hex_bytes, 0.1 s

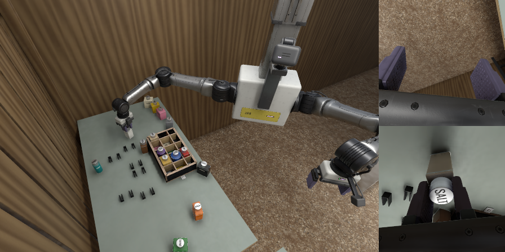R -390 873 882, 0 100 0, 55 0 83, 30. L 479 628 347, 0 100 0, -97 0 23, 94. Camera 961, 0 70 72, 100 0 0

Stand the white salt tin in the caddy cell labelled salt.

7E77FE715800801838FFA800800800800800800000
